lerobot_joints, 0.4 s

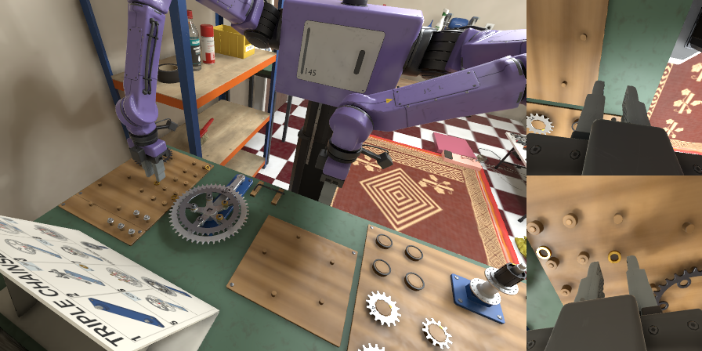R joints 128 28 -5 101 -24 -30 11, 459 -408 39, 0 0 -100, 1 -100 0, 30. L joints 113 35 54 125 -66 -71 13, 373 87 127, 0 0 -100, -100 -1 0, 24. Torso joints 817. Base. Camera 840 99 546, -70 -28 -65, -43 90 8
{"right_j1.pos": 128.0, "right_j2.pos": 28.2, "right_j3.pos": -4.9, "right_j4.pos": 101.0, "right_j5.pos": -24.4, "right_j6.pos": -30.2, "right_j7.pos": 10.8, "right_grip.pos": 32, "left_j1.pos": 113.2, "left_j2.pos": 34.9, "left_j3.pos": 54.3, "left_j4.pos": 124.9, "left_j5.pos": -66.0, "left_j6.pos": -71.4, "left_j7.pos": 13.4, "left_grip.pos": 26, "t1.pos": 817.3, "forward.pos": 0.0, "left.pos": 0.0, "turn_left.pos": 0.0}

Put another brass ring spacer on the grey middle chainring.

{"right_j1.pos": 123.2, "right_j2.pos": 28.3, "right_j3.pos": -3.5, "right_j4.pos": 98.1, "right_j5.pos": -24.8, "right_j6.pos": -28.3, "right_j7.pos": 9.9, "right_grip.pos": 32, "left_j1.pos": 113.2, "left_j2.pos": 35.0, "left_j3.pos": 54.2, "left_j4.pos": 125.0, "left_j5.pos": -66.1, "left_j6.pos": -71.3, "left_j7.pos": 13.5, "left_grip.pos": 26, "t1.pos": 817.3, "forward.pos": 0.0, "left.pos": 0.0, "turn_left.pos": 0.0}
